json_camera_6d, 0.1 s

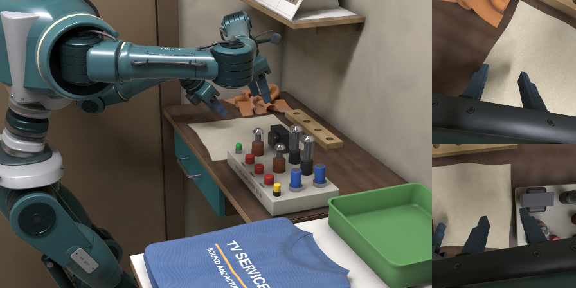R 118 -130 1733, 32 78 54, 48 36 -80, 50. L 6 -103 1960, 52 57 64, 55 35 -76, 48. Base. Camera 1567, -1 -91 -41
{"right": {"position": [0.118, -0.130, 1.733], "rotation": [0.819, -0.513, 0.257, 0.476, 0.359, -0.803], "gripper": 0.050}, "left": {"position": [0.006, -0.103, 1.960], "rotation": [0.656, -0.744, 0.127, 0.546, 0.352, -0.760], "gripper": 0.048}, "base": [0.000, 0.000, 0.000]}

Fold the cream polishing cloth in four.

{"right": {"position": [0.145, -0.110, 1.771], "rotation": [0.819, -0.531, 0.216, 0.453, 0.368, -0.812], "gripper": 0.050}, "left": {"position": [0.035, -0.107, 1.970], "rotation": [0.681, -0.727, 0.089, 0.494, 0.366, -0.789], "gripper": 0.048}, "base": [0.000, 0.000, 0.000]}
